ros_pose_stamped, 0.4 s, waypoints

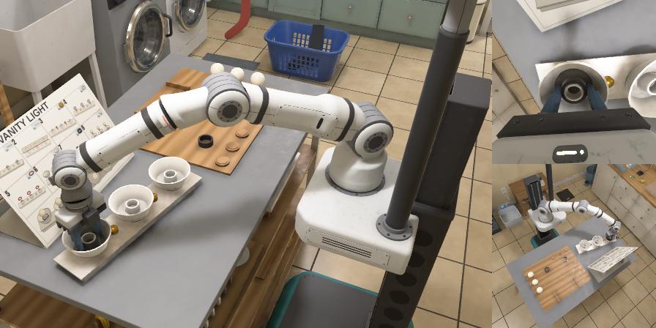R 611 467 69, 0 0 -100, -21 -98 0, 48. Base. Camera -62 1081 1015, 29 -71 -64, -92 -40 2
pose: {position: {x: 0.6114, y: 0.4668, z: 0.0688}, orientation: {x: -0.994, y: 0.106, z: 0.000, w: 0.000}}
gripper: {position: 0.0483}
base: {forward: 0.0000, left: 0.0000, turn_left: 0.000}

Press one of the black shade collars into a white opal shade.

pose: {position: {x: 0.6107, y: 0.4661, z: 0.0545}, orientation: {x: -0.994, y: 0.106, z: 0.001, w: -0.002}}
gripper: {position: 0.0384}
base: {forward: 0.0001, left: 0.0001, turn_left: 0.000}
